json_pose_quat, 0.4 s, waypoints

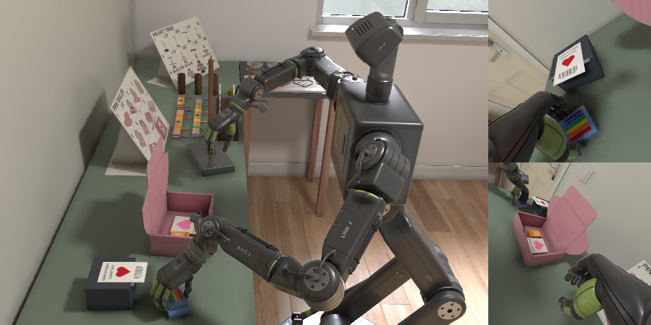R 441 -248 947, 11 8 -99, 80 58 13, 30, tips 15 24 124, 21 69 125, 4 70 125, -12 70 122, -28 72 109. L 530 288 799, 1 1 -100, -91 -40 -2, 51, tips 15 -12 124, 21 -78 125, 4 -78 125, -12 -78 122, -28 -74 110. Base. Camera 379 1283 1755, -1 -87 -49, -100 -1 4
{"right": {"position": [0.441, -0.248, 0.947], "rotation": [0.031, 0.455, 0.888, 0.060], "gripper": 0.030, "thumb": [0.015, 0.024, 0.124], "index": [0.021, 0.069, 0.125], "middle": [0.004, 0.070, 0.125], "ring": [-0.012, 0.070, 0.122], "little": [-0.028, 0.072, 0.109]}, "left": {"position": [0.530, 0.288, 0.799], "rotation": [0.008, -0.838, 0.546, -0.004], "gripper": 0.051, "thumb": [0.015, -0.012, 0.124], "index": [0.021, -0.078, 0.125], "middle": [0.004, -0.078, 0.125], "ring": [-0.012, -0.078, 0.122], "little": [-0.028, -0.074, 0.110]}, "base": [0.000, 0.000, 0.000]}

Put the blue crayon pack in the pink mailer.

{"right": {"middle": [0.004, 0.069, 0.125], "ring": [-0.012, 0.070, 0.121]}, "left": {"position": [0.530, 0.288, 0.914], "gripper": 0.036, "thumb": [0.015, -0.027, 0.122], "index": [0.021, -0.071, 0.124], "middle": [0.004, -0.074, 0.124], "ring": [-0.012, -0.076, 0.122], "little": [-0.028, -0.073, 0.110]}}
